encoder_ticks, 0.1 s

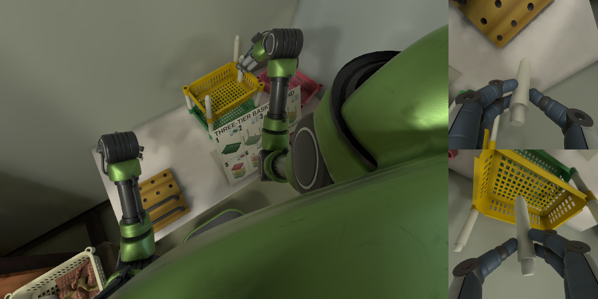R joints 31 13 127 8 -85 -141, 554 -403 365, 50 29 -81, -58 81 -7, 12, tips 0 -14 143, 12 15 146, -12 16 146. L joints -24 1 123 -35 -90 -116, 511 93 242, 26 -16 -95, 70 71 8, 11, tips 0 14 143, 12 -15 146, -12 -14 146. Torso joints 642. Base. Camera 84 -33 905, 35 -22 -91, -52 -85 0
2399,2192,3493,2138,1080,441,12,0,-14,143,12,15,146,-12,16,146,1777,2063,3445,1653,1025,724,11,0,14,143,12,-15,146,-12,-14,146,642,0,0,2048

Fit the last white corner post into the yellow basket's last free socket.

2476,2201,3458,2134,1092,455,0,0,11,130,12,-10,134,-12,-11,133,1726,2159,3376,1640,997,742,0,0,-14,126,12,8,134,-12,11,133,642,0,0,2048
